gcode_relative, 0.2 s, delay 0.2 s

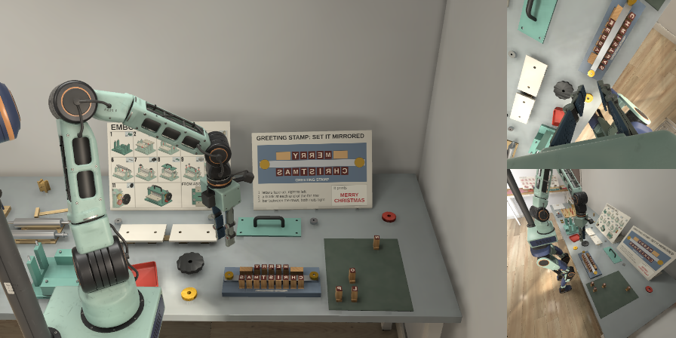R 284 -246 992, 0 0 -100, -72 -70 0, 30. Base. Camera -854 -426 2015, 81 7 -58, 5 -100 -4

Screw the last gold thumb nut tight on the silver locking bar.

M2
